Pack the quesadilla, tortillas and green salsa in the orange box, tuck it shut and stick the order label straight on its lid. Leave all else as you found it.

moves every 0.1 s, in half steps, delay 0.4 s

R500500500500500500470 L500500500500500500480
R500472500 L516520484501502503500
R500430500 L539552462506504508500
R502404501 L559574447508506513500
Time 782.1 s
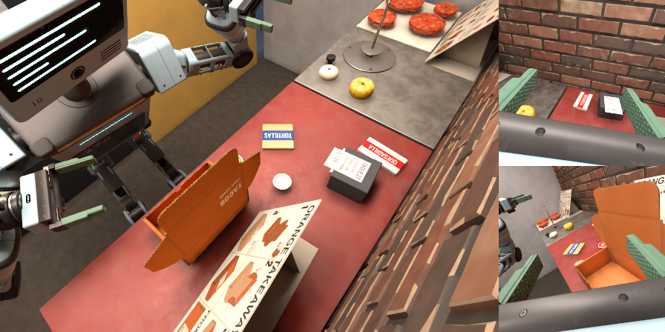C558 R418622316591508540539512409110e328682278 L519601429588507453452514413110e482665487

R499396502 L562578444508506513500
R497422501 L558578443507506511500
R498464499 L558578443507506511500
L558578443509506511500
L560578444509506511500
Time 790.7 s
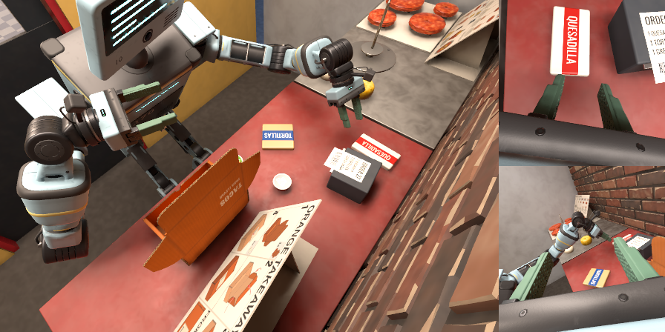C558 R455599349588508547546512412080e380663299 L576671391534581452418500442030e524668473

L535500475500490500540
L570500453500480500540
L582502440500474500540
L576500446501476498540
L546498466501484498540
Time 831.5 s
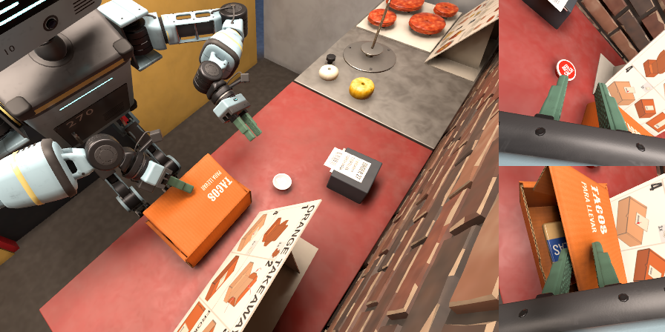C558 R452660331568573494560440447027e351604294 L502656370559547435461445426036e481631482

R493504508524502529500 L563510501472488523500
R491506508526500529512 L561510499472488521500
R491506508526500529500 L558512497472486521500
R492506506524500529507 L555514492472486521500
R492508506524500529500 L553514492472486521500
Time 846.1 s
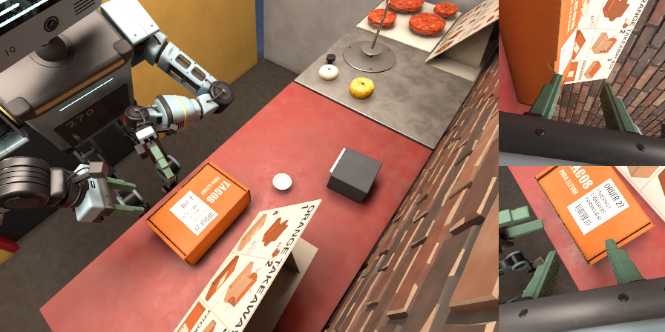C558 R428644316546585526548500412059e327601287 L437660344556510418508401493050e464677436

done
